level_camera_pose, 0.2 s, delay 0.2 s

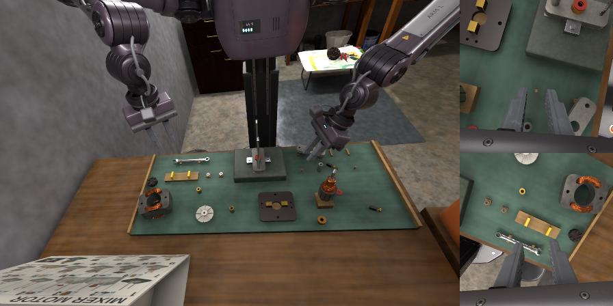R -229 396 427, 0 100 0, -88 0 -48, 29. L 176 525 446, -45 89 -7, -15 0 99, 22. Base. Camera 623, -9 74 67, 99 13 0
R443599357500600500412500452029 L544631362455589493485500599022 B500500500

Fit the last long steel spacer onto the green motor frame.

L556637361455589493485500599028
